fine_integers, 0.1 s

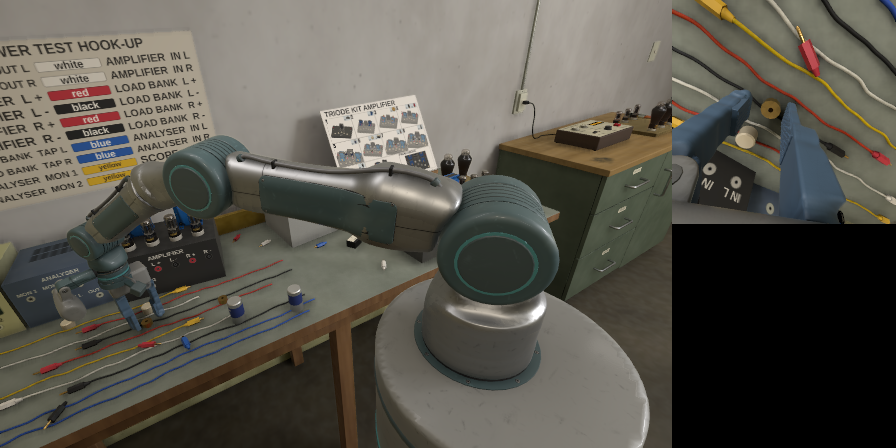R 727 285 7, 1 0 -100, 1 100 0, 40. Base. Camera -69 385 589, 61 -63 -49, -74 -67 -7
72664,28472,710,233,31350,-3,4014,0,0,0

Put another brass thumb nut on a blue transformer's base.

72666,28267,-282,239,31339,-4,4014,1,2,1
